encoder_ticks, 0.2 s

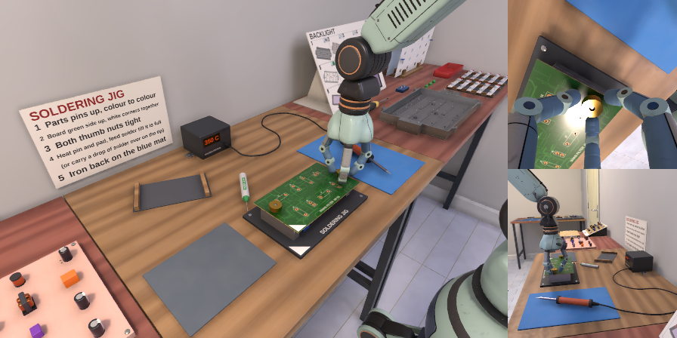R joints 12 -4 131 4 42 170, 299 -63 883, 0 0 -100, -100 7 0, 33, tips 0 -24 147, 21 12 147, -22 12 147. Torso joints 153. Base. Camera 81 491 1269, 55 -62 -56, -76 -65 -2
2181,2002,3537,2088,2529,3981,33,0,-24,147,21,12,147,-22,12,147,153,0,0,2048

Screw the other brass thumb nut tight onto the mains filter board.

2181,2002,3537,2087,2529,3852,33,0,-24,147,21,13,147,-21,12,147,153,0,0,2048
